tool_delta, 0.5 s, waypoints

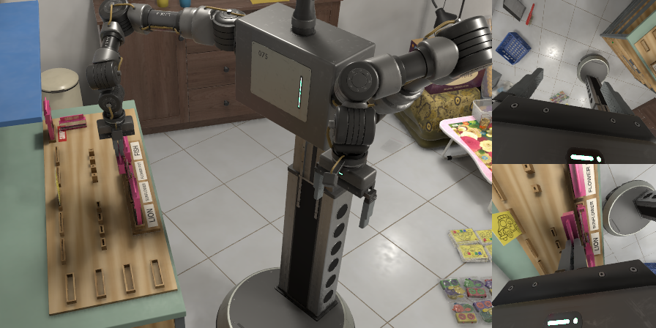R -389 1222 1584, 0 100 0, 96 0 27, 3. L 217 867 945, 0 100 0, -70 0 71, 110. Base. Camera 1439, 1 62 78, 100 -2 0

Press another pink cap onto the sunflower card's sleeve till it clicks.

R501521502500500501497 L500500500 B500500500
